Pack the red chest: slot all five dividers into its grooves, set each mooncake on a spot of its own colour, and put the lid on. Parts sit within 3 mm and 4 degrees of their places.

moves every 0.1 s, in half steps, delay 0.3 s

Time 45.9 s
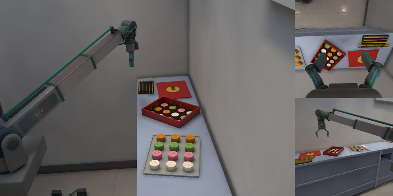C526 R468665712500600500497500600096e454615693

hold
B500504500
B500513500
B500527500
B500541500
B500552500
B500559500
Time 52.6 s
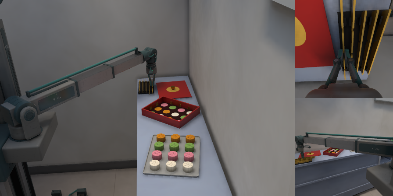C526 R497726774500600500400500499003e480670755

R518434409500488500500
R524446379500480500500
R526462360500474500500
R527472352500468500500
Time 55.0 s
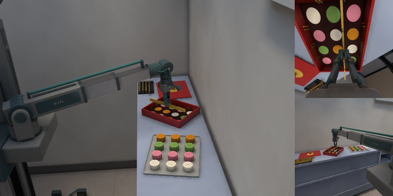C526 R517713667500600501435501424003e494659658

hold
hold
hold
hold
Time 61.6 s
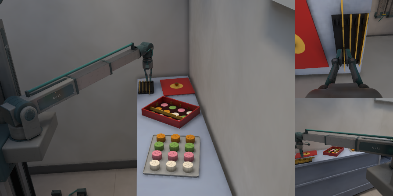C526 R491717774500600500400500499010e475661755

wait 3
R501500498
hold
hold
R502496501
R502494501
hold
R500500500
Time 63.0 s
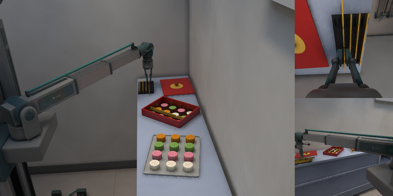C526 R491717774500600500400500499010e475661755

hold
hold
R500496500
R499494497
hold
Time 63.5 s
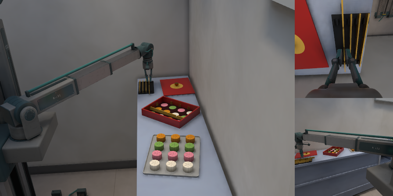C526 R491717774500600500400500499010e475662755

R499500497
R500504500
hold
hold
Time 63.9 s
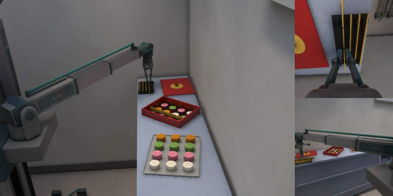C526 R491717774500600500400500499010e475661755

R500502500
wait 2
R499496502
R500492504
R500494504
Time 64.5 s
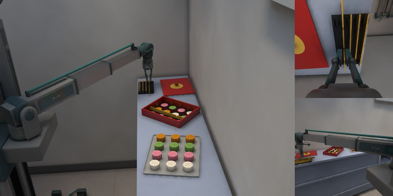C526 R491717774500600500400500499010e475662755

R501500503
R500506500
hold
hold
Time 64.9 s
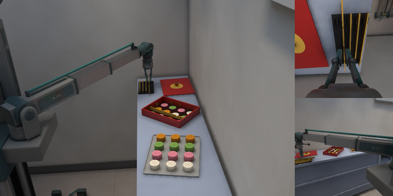C526 R491716774500600500400500499010e475661756

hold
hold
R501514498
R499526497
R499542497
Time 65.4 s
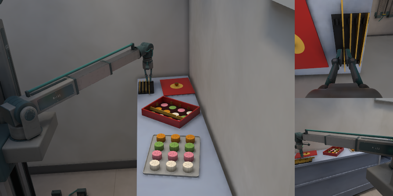C526 R491717774500600500400500499010e475662755

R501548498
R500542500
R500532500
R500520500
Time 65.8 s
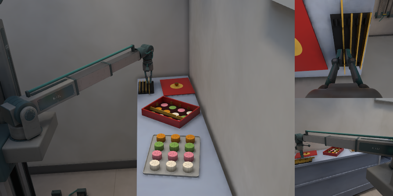C526 R491722774500600500400500499010e475666755

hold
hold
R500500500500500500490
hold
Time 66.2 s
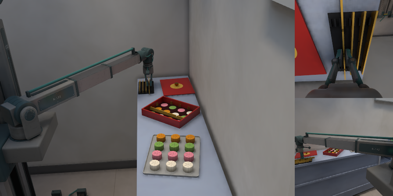C526 R491726774500600500400500499010e475670755

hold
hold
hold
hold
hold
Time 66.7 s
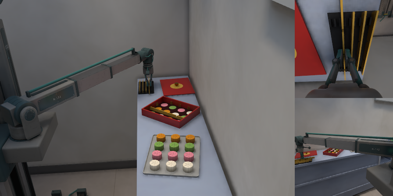C526 R491727774500600500400500499004e475670755

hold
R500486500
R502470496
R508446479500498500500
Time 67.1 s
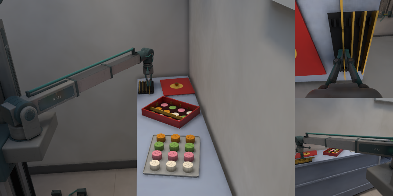C526 R491726774500600500400500499003e475670755

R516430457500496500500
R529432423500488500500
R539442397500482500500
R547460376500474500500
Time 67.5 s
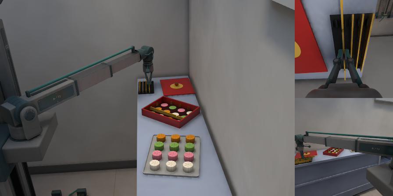C526 R492720771500600500400500498003e475664753

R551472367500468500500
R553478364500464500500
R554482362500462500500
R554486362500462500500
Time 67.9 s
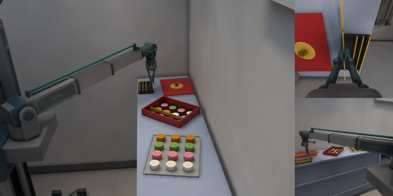C526 R499712754500600500401500487003e481657737

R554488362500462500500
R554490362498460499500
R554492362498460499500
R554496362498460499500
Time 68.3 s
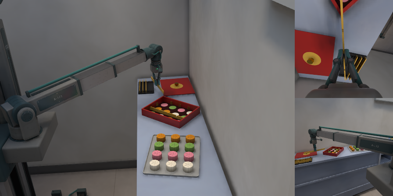C526 R508709730500600501407500464003e488655717

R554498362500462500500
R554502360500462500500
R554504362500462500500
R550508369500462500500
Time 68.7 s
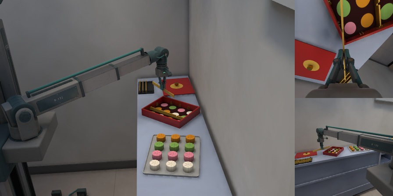C526 R515709711500600500415500447003e495654698

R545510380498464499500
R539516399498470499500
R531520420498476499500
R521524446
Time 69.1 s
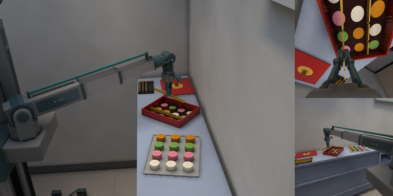C526 R524710688500600500429500429003e502655679

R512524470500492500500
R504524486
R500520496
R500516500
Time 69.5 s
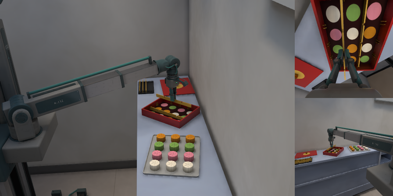C526 R528713680500600500435500424003e505658670

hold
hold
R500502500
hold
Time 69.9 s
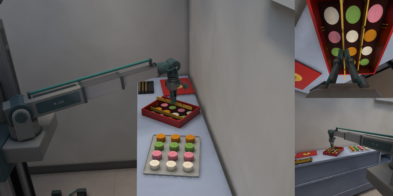C526 R528716679500600500436500424003e505661669

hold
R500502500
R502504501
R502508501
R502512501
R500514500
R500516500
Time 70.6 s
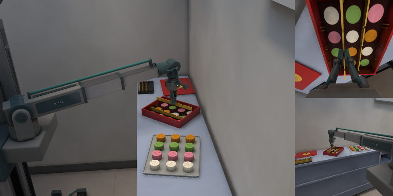C526 R528716679500600500435500424003e505661669

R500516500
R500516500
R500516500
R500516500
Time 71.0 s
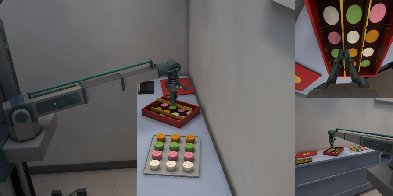C526 R528719679500600500435500424003e505663669

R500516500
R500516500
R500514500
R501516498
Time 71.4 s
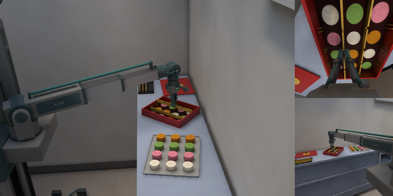C526 R528721679500600500435500424003e505666669

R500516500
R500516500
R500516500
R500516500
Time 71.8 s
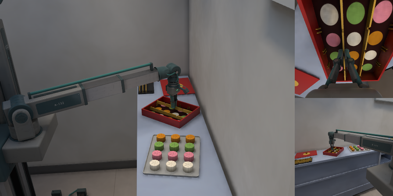C526 R528723679500600500436500424003e505668669

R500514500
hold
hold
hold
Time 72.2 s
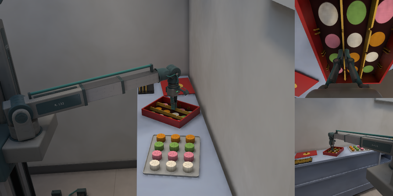C526 R528726679500600500436500424003e505670669

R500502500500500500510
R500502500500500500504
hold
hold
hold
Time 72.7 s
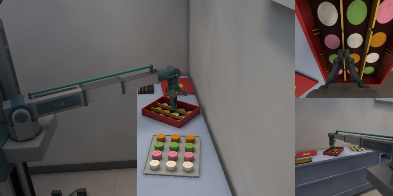C526 R528727679500600500436500423004e505670669

hold
hold
R500484500
R498468504
R492444518500502500500
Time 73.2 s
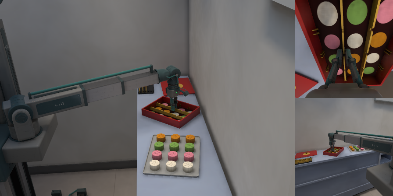C526 R528727679500600500436500423010e505670669

R481430540500506500500
R468434573500512500500
R454448602500520500500
R444468624500528500500
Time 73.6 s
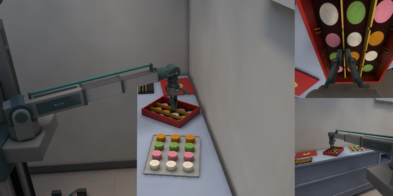C526 R527722680500600500435500424010e504665671

R440478633500534500500
R438486637502536501500
R437490639502538501500
R437492639502538501500
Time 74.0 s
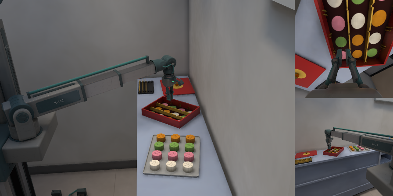C526 R521714696500600500427500431010e497658687

R437494640500538500500
R437496639500538500500
R437498639500538500500
R437500639502538501500
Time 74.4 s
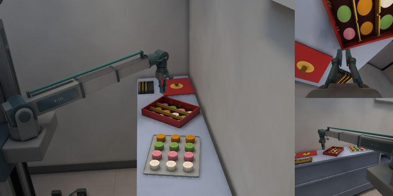C526 R511712717500600500415500447010e489657706

R437502639502538501500
R437504639502538501500
R438508637500538500500
R441510631500538500500
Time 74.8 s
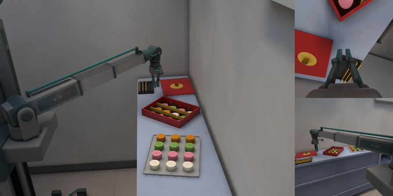C526 R501711739500600500406500466010e481657725

R445514622500536500500
R454518602500530500500
R464520582502524501500
R475520554
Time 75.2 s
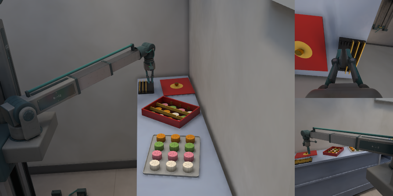C526 R492713760500600500401500486010e473658744

R486520531502508501500
R493516514
hold
R499506502
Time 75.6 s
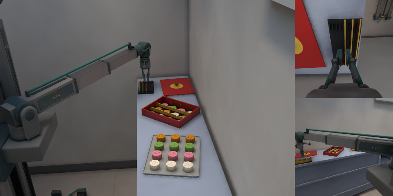C526 R486716773500600500400500499010e470661754

hold
hold
hold
R500512500
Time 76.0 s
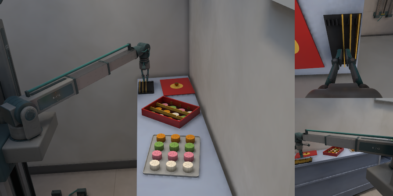C526 R485717774500600500400500499010e469662755

R500526500
R500542500
R502548501
R500542500
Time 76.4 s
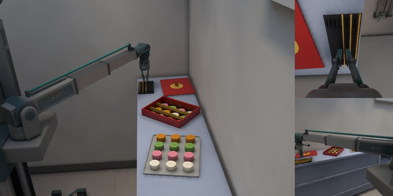C526 R485719774500600500400500499010e469663755

R500532500
hold
hold
hold
